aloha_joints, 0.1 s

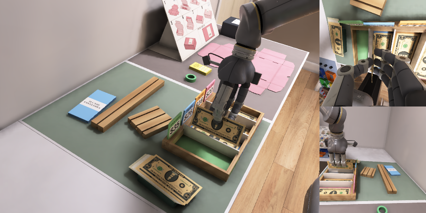R joints 26 10 -7 118 0 74 30, 438 -142 104, 2 33 -94, -8 -94 -33, 0, tips 0 -11 175, 30 11 178, 0 12 177, -30 11 178. Torso joints 599. Camera 330 522 602, 33 -73 -60, -87 -48 10
[0.449, 0.176, -0.121, 2.065, -0.006, 1.292, 0.529, 0.00, 0.000, -0.011, 0.175, 0.030, 0.011, 0.178, 0.000, 0.012, 0.177, -0.030, 0.011, 0.178, 0.599]

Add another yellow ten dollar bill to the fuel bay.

[0.440, 0.199, -0.117, 2.100, 0.034, 1.215, 0.544, 0.00, 0.000, -0.009, 0.174, 0.030, 0.011, 0.178, 0.000, 0.006, 0.175, -0.030, 0.011, 0.178, 0.599]
